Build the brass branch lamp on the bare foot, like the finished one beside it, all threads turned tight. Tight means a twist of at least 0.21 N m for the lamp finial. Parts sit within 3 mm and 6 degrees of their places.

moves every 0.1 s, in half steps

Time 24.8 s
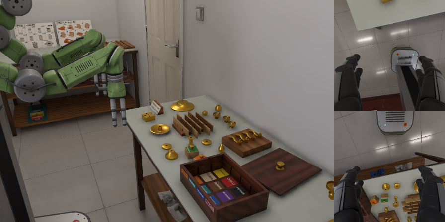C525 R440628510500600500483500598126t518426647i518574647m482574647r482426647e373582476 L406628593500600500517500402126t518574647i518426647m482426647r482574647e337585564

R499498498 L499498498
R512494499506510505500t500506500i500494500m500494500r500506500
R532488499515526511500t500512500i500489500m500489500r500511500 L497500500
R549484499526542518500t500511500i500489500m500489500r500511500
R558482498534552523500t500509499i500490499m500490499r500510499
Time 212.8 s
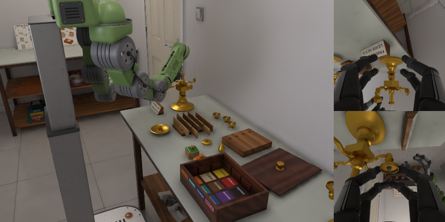C525 R494631638478575563406500466035t518475646i518526646m482507641r482493641e475611534 L460658655566574486521500598053t518535647i518466646m482465646r482535647e410632590

R498498497
R499498498
hold
hold
hold
hold
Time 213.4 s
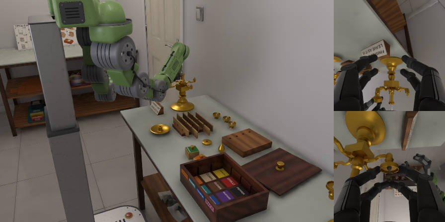C525 R494631638478575563406500466035t518475646i518526646m482507641r482493641e475611534 L460658655566574486521500598053t518535647i518466646m482465646r482535647e410632590

Rt500515495i500478494 L502494499
R499498496t500507498i500489498m500499500r500501500 L511468502
R499496496t500499500i500499500m500501500r500499500 L525440504
R499494496i500501500 L536416509501498504500
R501490492t500499500m500502500r500498500 L541404509500498507500
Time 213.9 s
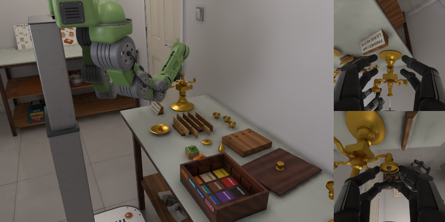C525 R494631638478575563406500466039t518473647i518527647m482508642r482492641e475611534 L465647656565575486521500598053t518535647i518466646m482465646r482535647e412629594

R506474481t500499500i500502499m500502500r500498500 L545398507501498509500
R514456465t500497500i500503499m500504500r500496500 L548398502503496510500
R531452440t500491500i500509500m500518503r500482503 L555406484503496510500
R549464418i500508500m500522504r500478504 L561416465501496512500
R563486407t500496500i500504500m500519504r500481504 L567430446502496513500
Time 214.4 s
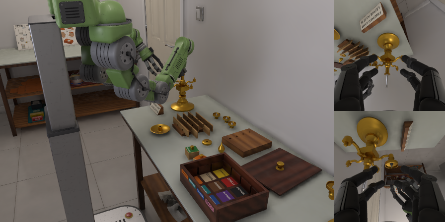C525 R500622626478575563406501467053t518465647i518535647m482523644r482477644e478612529 L479623655557582490517500598053t518535647i518466646m482465646r482535647e420615601

R572506405m500511502r500489502 L568444431502496513500
R576518408i500499500m500506501r500494501 L567462419502496513500
R576522410 L564476414501496512500
R576526410 L561488411502496513500
R575528409 L562494408501496512500
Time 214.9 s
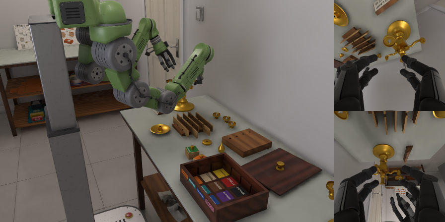C525 R520627602478574563406500466054t518465647i518535647m482534646r482466646e485616515 L497614634546589494513500599053t518535647i518466646m482465646r482535647e429607593

R575528409 L566506410502494506500
R576528410e515504477 L568520416502490499500e505500456
R577528412e532502462 L573532427500488490500
R574528411e533500464 L574542439501488484500e504520485
R573530413 L577554449500488483500
